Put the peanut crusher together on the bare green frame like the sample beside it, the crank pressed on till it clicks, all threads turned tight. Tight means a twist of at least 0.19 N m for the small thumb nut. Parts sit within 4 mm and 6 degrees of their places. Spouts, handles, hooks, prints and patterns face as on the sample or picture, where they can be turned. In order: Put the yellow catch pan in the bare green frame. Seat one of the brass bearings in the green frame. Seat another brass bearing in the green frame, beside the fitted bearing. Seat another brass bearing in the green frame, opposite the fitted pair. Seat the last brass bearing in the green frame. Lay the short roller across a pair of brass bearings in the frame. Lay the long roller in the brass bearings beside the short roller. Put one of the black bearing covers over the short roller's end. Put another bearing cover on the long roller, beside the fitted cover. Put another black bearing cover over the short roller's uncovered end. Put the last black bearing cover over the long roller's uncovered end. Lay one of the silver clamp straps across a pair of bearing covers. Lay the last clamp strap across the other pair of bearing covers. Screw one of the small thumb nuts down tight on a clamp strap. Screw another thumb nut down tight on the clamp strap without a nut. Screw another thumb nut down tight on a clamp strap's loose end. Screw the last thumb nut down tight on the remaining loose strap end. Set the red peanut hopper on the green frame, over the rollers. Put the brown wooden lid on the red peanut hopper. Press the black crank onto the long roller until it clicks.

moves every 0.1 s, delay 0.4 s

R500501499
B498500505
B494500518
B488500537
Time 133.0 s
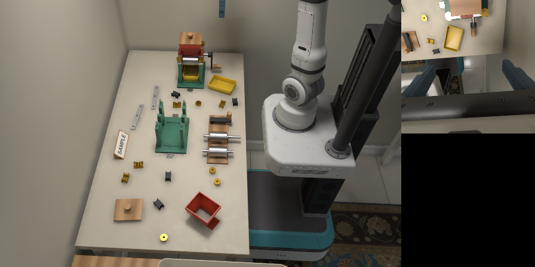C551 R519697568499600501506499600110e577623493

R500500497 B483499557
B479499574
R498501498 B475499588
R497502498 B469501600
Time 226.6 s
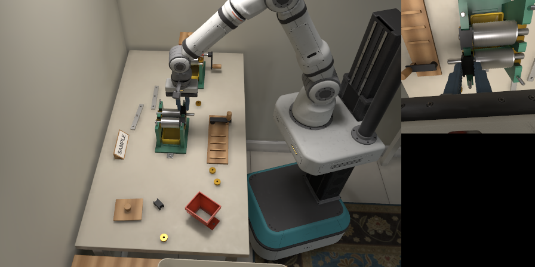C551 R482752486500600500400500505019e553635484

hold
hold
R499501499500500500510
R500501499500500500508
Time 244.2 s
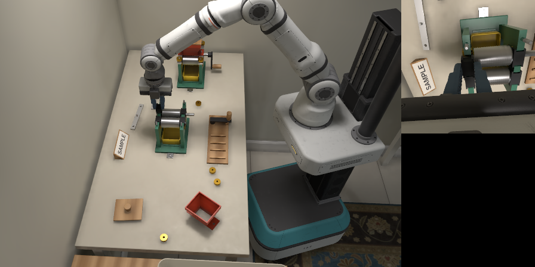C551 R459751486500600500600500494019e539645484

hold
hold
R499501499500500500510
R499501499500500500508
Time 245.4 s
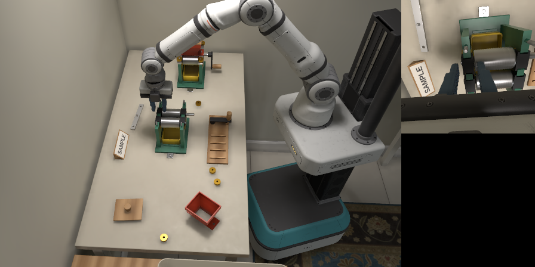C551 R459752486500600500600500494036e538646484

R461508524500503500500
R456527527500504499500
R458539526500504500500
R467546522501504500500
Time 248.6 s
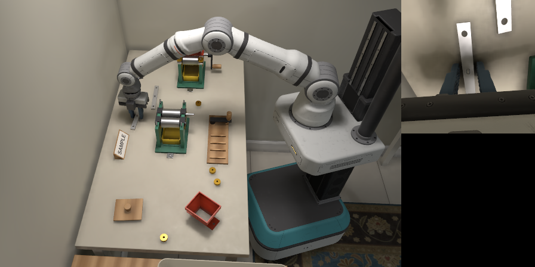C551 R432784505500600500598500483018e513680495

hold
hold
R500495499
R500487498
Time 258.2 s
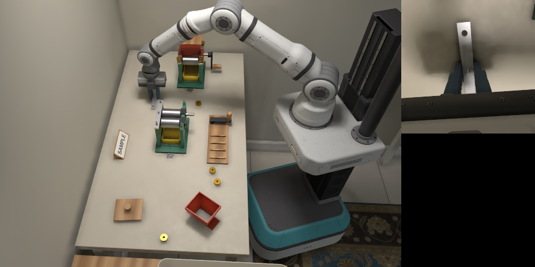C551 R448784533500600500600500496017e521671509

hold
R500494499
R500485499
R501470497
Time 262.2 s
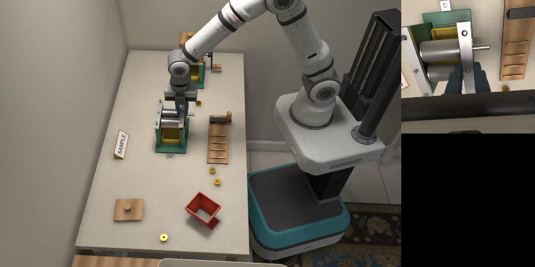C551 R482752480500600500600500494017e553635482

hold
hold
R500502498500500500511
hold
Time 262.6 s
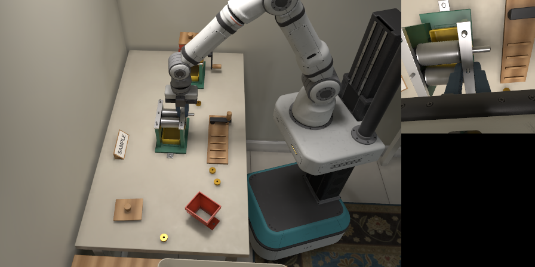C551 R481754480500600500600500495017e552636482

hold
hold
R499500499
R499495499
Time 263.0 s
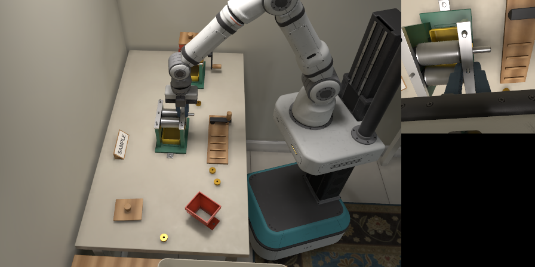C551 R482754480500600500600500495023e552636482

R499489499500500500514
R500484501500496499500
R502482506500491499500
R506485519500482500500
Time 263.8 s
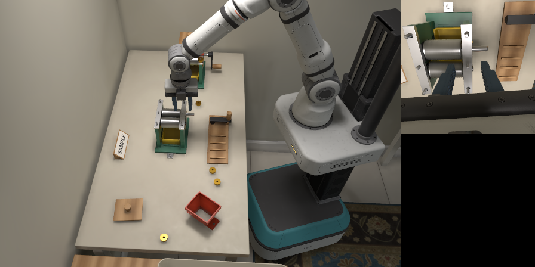C551 R483745486500600500599500515042e558633483

R514523547500456500500
R513534542501457500500
R511541535501458500500
R508546524501460500500
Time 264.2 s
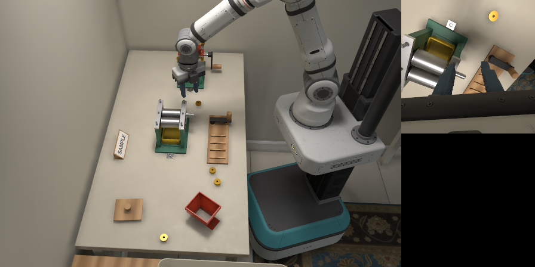C551 R489746504500600499579501562042e562631491

R505545515500463500500
R502537508500471500500
R501527503501480500500
R500517500501488500500
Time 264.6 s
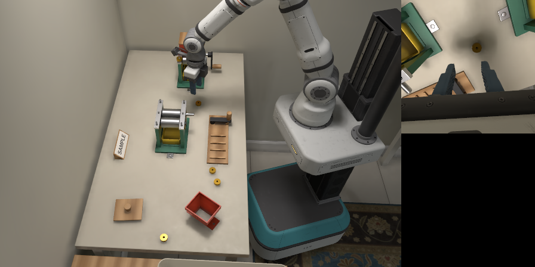C551 R494762520500600500528500596042e555635499

R500510498501493500500
R499505499500496500500
R499503498
hold
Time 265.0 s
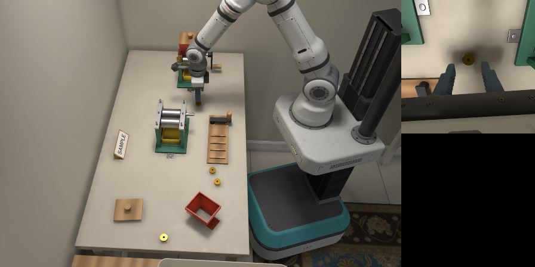C551 R495774523500600500495500600042e547641503

hold
hold
R500506499501498500500
R501511499501495500500
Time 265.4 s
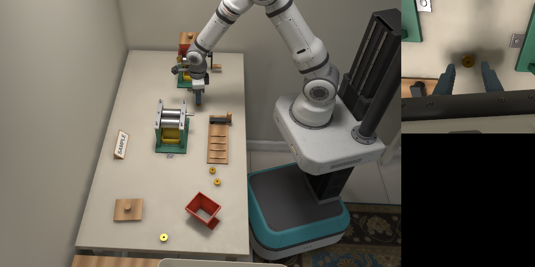C551 R495775523500600500492500600042e547641503

R501515499500494500500
R500517499500494500500
R500515499
R500512499
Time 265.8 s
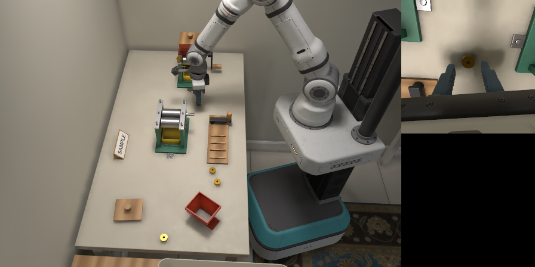C551 R495777523500600500489499599042e545642504

R499507499
hold
hold
R500501498500500499460
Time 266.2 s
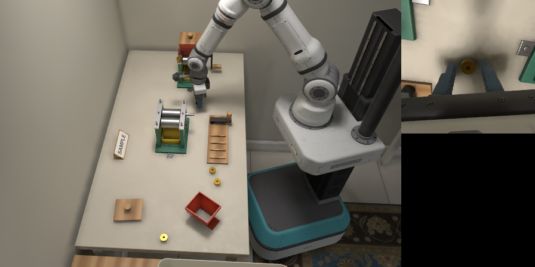C551 R496783523500600500483500599042e542645505

R500501499500500499460
R499501499500500500460
R499501499500500500465
hold
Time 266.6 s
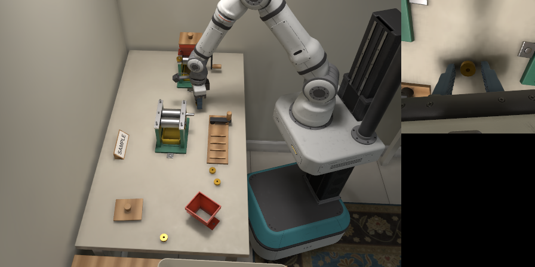C551 R496783523500600500483500599042e541646505

hold
hold
hold
hold
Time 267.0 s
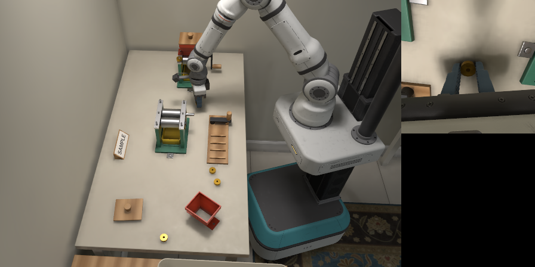C551 R496783523500600500483500599023e541646505

hold
R500496498501497500500
R499489498500491500500
R497480496500480500500
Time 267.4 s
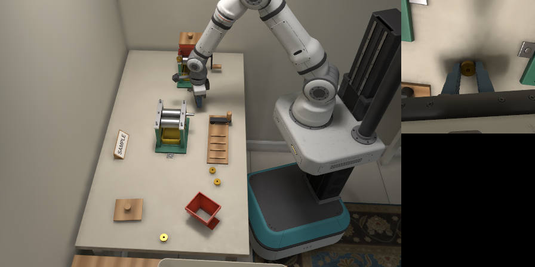C551 R495783523500600500483500599023e541646505

R493473495500469500500
R489470491500461500500
R485469487500457500500
R481470485500456500500
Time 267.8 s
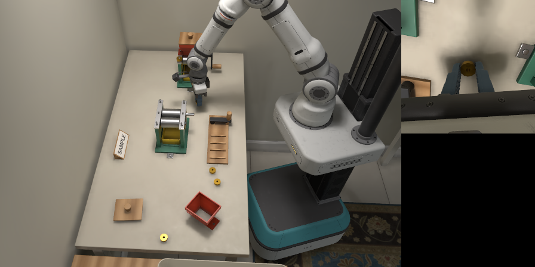C551 R495778522500600500469500595023e545643504

R479472483500456499500
R477475482499456499500
R475477480499456500500
R475479480499455500500
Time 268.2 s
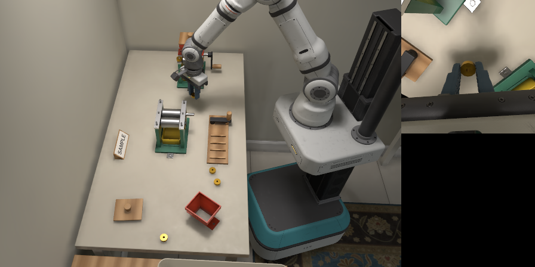C551 R489765518500600501420499560023e550638499

R474480479500455500500
R473482478500456500500
R472484478500456500500
R471487478499456500500
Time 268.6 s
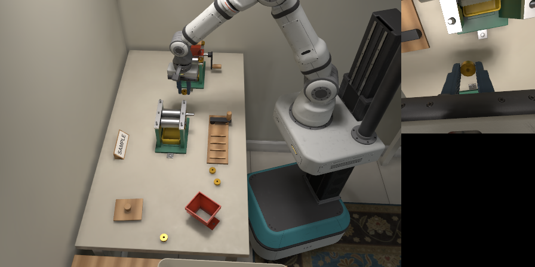C551 R479754510500600500400500498023e550637495

R472490478499458500500
R476495481499465500500
R482499485500473501500
R489503491500483501500
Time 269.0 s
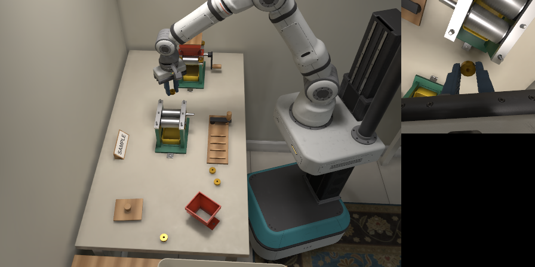C551 R468746502501600500422501437023e546640490

R495505495500491500500
R498504497500496500500
R499503498500498500500
hold
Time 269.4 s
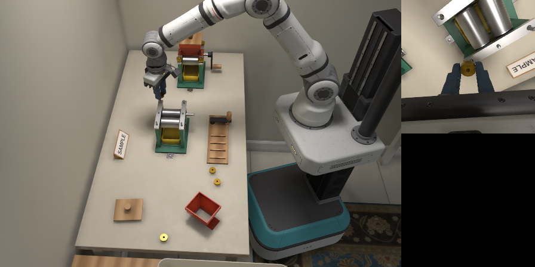C551 R460745495500600500455500411023e542643488

hold
hold
hold
R500504499
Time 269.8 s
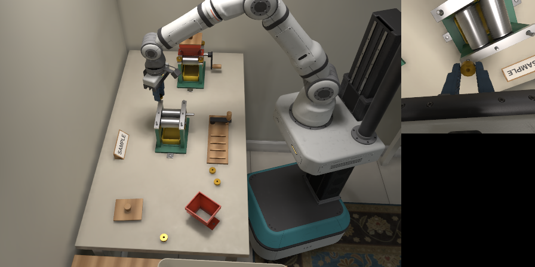C551 R460745495500600500458500409023e541643488

R500508500
R500509500
R499508499
R499508498
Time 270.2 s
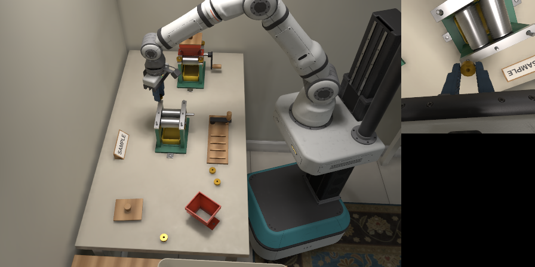C551 R460746495500600500458500409023e541643488

R500508498
R500507499
R500506499
hold
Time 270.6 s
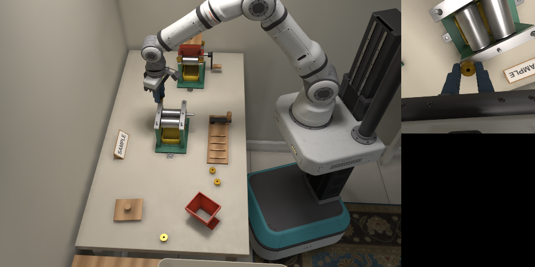C551 R460749495500600500458500409023e540644488

hold
R499504499500523500500
R499504499501547500500
R499504499501557500500
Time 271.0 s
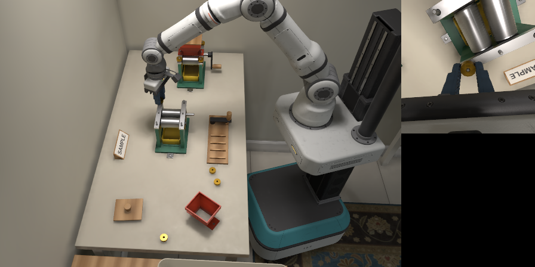C551 R460750495500600500458500409023e539645488

R499504499501558500500
R499504499501559500500
R499504499501559500500
R499504499501558500500
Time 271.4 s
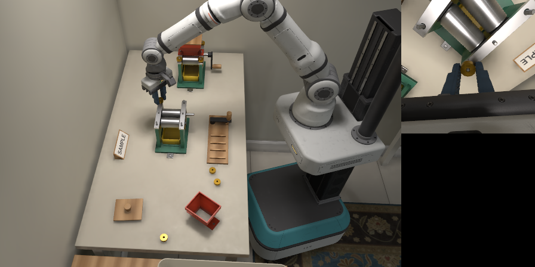C551 R460750495500600500417500444023e539645488

R499504499501558500500
R499504499501559499500
R499503499501559499500
R498503499501558500500
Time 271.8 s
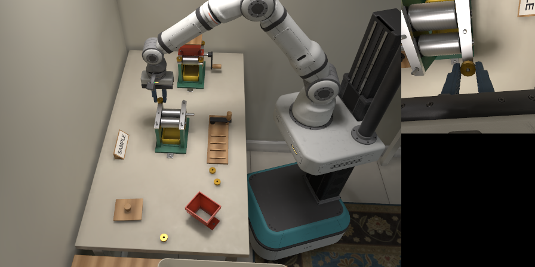C551 R460750495500600500403500526023e539645488

R498503499501558500500
R498503499501559500500
R498503499501559500500
R498503499501558500500
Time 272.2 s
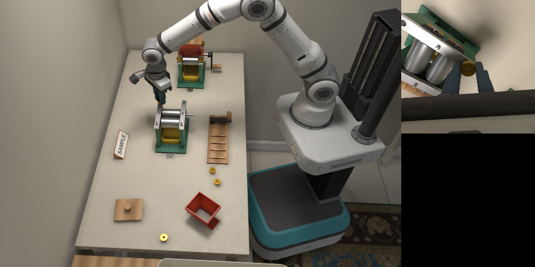C551 R460750495500600500456500590023e539645488

R498503499501558500500
R498503500502559500500
R498503500502559500500
R498503500501558500500
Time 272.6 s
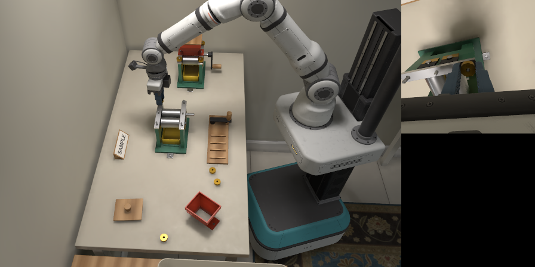C551 R460750495500600499539501592023e539645488

R499503500501558499500
R499503500501559499500
R499503500501559499500
R499503500501558499500
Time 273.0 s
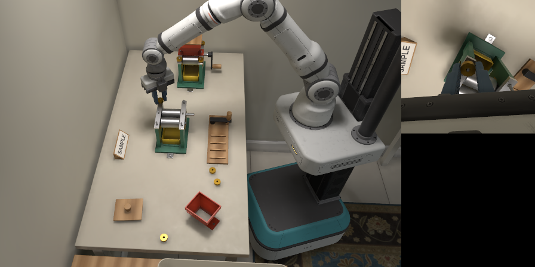C551 R460750495500600500595501531023e539645488

R499503500501558499500
R499503500501559499500
R499503500501555499510
R499503500501535500508
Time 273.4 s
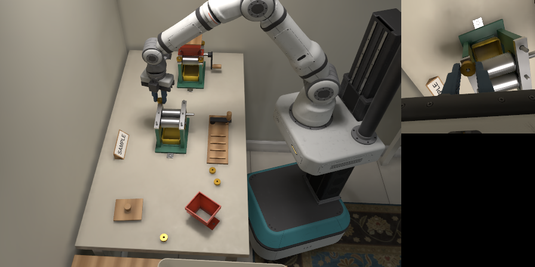C551 R460750495500600500586500449023e539645488

hold
hold
R500501498500496500500
R499501498500476500500
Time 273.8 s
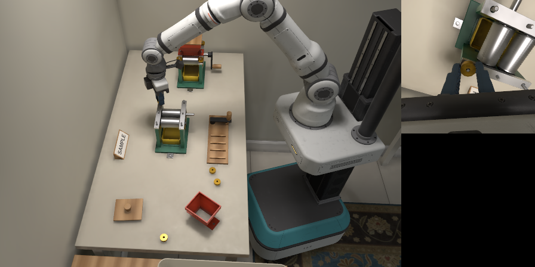C551 R460751495500600500531500405033e539645488

R499501499500454500500
R499502499500443500500
R500502499500441499500
R500502498500441499500
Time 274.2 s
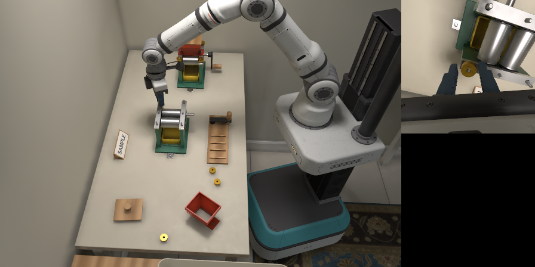C551 R460751495500600500543500410031e539645488

R499501498499441500500
R499501499499441500500
R500501499500441500500
R500502499500441500500
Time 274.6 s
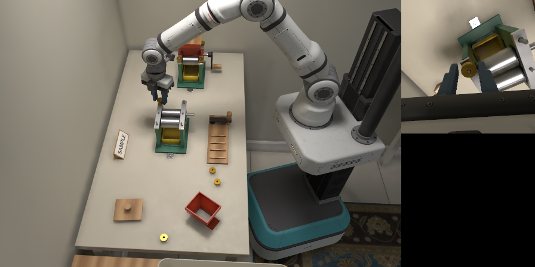C551 R460751495500600500596500473031e539645488

R500502498500441500500
R499502499500441500500
R499501498500441499500
R499501499500441499500
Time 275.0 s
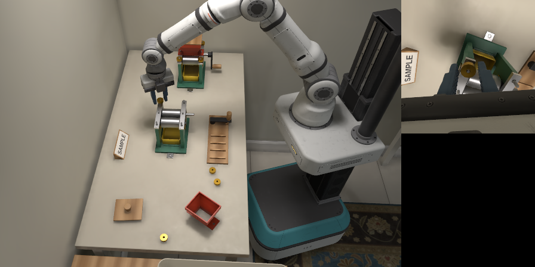C551 R460751495500600500583500556031e539645488

R499502499499441500500
R500502499499442500500
R500501499500441500500
R500501498500441500500
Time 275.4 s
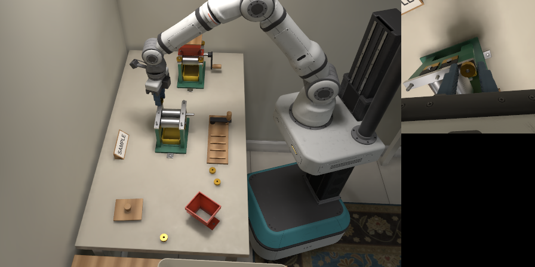C551 R460751495500600500510500600031e539645488

R499502498500441500500
R499502499500441500500
R499502499500441500500
R499501499500441500500
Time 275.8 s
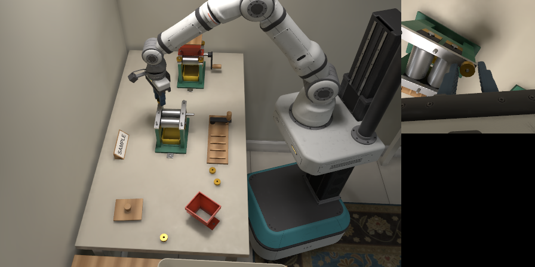C551 R460751495500600500430500572031e539645488

R500501499500441500500
R500501499499441500500
R499502498499445500468
R499502498500465500500
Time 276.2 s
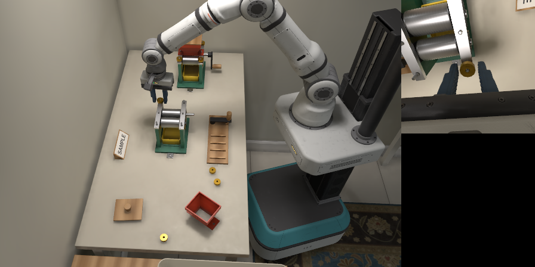C551 R460751495500600500400500493031e539645488

hold
hold
R499501499
hold
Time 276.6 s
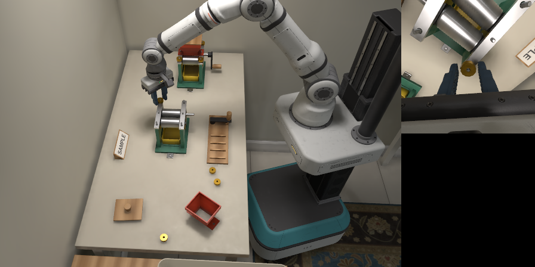C551 R460751495500600500431500428028e539645488

hold
hold
hold
R499501499500522500500
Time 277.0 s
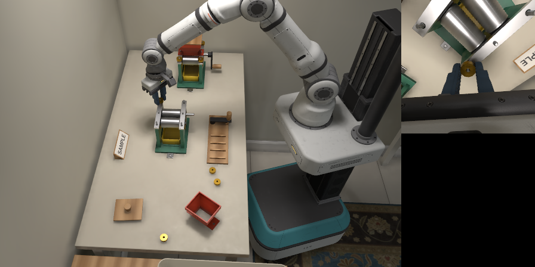C551 R460751495500600500432500427023e539645488

R499501499501544500500
R499501499501554500500
R499501498501554500500
R499501498501554500500
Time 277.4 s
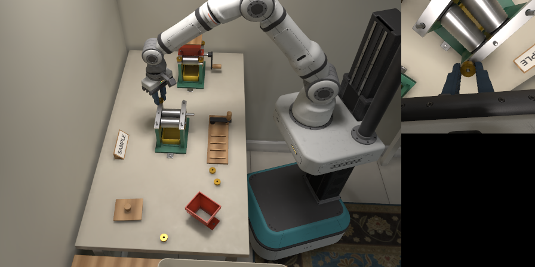C551 R460751495500600500423500436023e539645488

R499501498501555500500
R499501498500555500500
R498501498500554500500
R498501498500554500500
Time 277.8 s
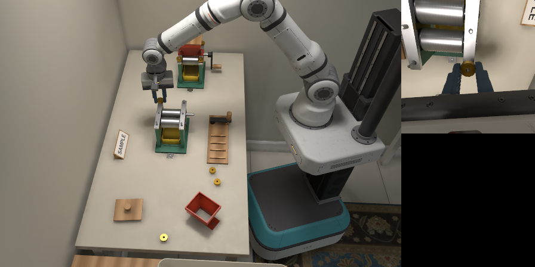C551 R460751496500600500402500520022e539645488

R498501498500555500500
R498501499501555500500
R498501499501554500500
R498501499501554500500
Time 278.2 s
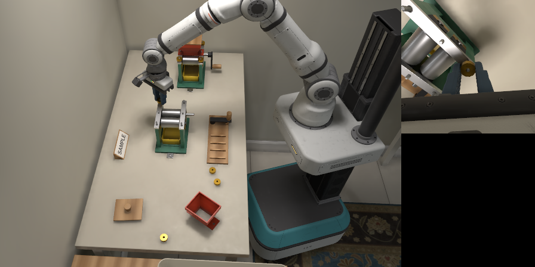C551 R460751495500600500438500579022e539645488

R498501499501555500500
R498501500501555500500
R498501500501554500500
R498501500501554500500
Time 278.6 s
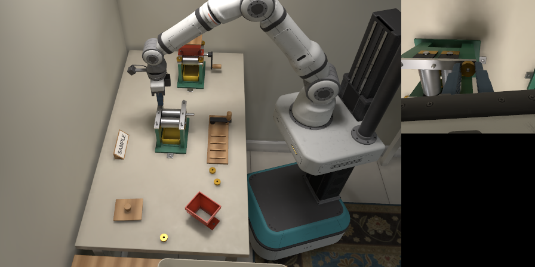C551 R460751495500600500514500599022e539645488

R498501500501555500500
R498501500502555500500
R498501501502554500500
R499501501501554500500
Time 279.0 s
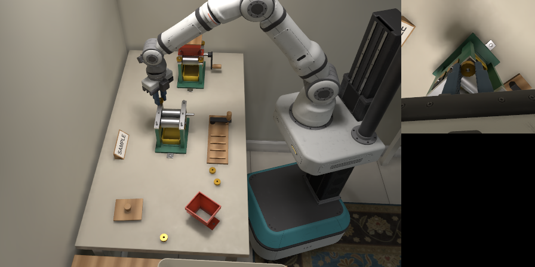C551 R460751495500600499587500550022e539645488

R499501501501555500500
R499501501501555499500
R499501501501554499500
R500501500501554499500
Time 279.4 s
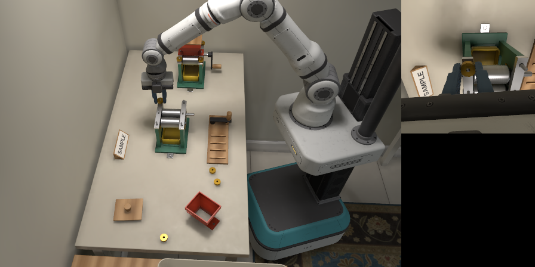C551 R460751495500600499598500482022e539645488

R500501500501551499510
R500501500501533499500
hold
hold
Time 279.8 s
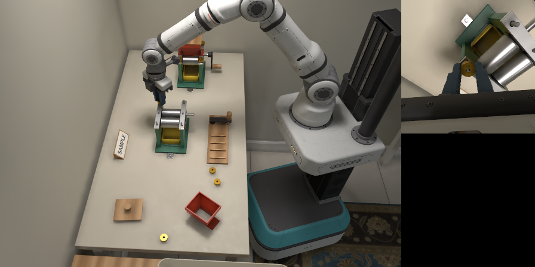C551 R460751495500600499555500417022e539645488

R499502498501496500500
R499502498500476500500
R500502499500454500500
R500502499500443500500
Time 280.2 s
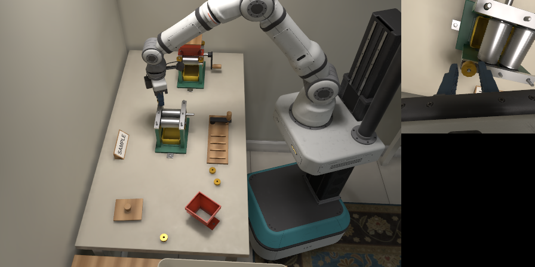C551 R460751496500600500529500404032e539645488

R500501499500441500500
R499501499500441500500
R499502498499441499500
R499502498499441499500
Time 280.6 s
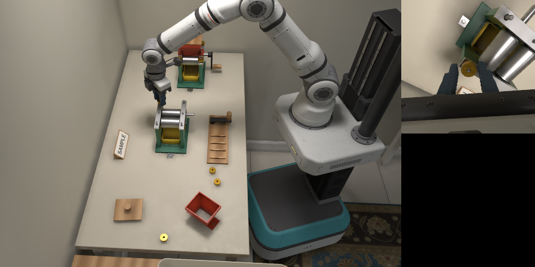C551 R460751495500600500575500434032e539645488

R499502499500441500500
R500501499500441500500
R500501499500441500500
R499501499499441500500
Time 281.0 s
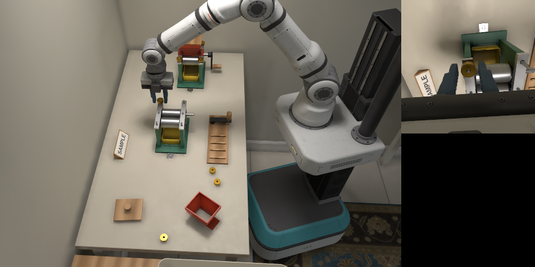C551 R460751495500600500599500516032e539645488

R499502499499441500500
R499502498500441500500
R500502498500441500500
R500501498500441500500
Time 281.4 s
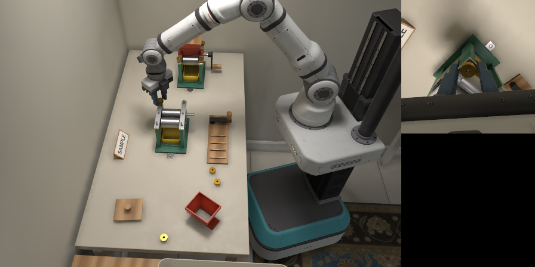C551 R460751495500600500551500586032e539645488

R499501499500441500500
R499501499500441500500
R500502499500441500500
R500502499500441500500
